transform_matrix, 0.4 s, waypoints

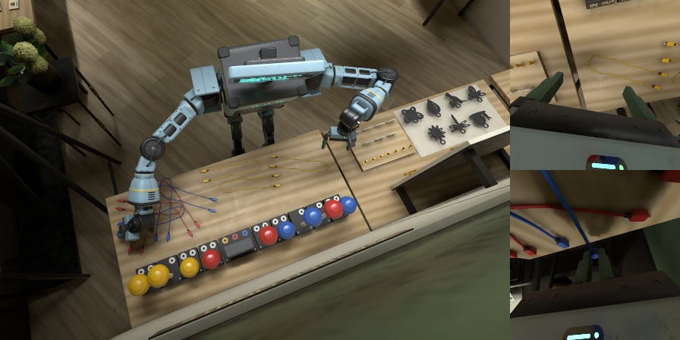R 527 -773 852, 0 -73 -69, 100 -1 0, 13. L 386 300 1003, 19 -5 -98, -29 -96 0, 110. Base. Camera 835 -269 2208, -33 13 -94, 24 97 5
right matrix: 0.009 1.000 -0.003 0.527 0.688 -0.009 -0.725 -0.773 -0.725 0.004 -0.688 0.852; gripper: 0.013
left matrix: 0.938 -0.293 0.187 0.386 -0.288 -0.956 -0.055 0.300 0.195 -0.002 -0.981 1.003; gripper: 0.110
base: 0.000 0.000 0.000

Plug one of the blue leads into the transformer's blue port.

right matrix: 0.143 0.985 -0.094 0.505 0.800 -0.171 -0.576 -0.723 -0.583 0.007 -0.812 0.991; gripper: 0.000
left matrix: 0.937 -0.293 0.188 0.385 -0.288 -0.956 -0.055 0.300 0.196 -0.002 -0.981 1.003
